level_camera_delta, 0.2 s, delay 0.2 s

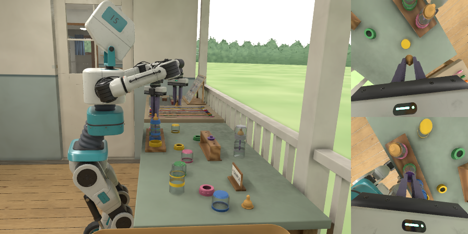R -115 344 1638, 0 100 0, 87 0 -49, 14. L 19 307 1830, 0 100 0, -90 0 44, 24. Base. Camera 493, 0 21 98, 100 -2 0

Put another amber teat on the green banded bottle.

R500504500500500500516 L500500500500500500498 B500500500
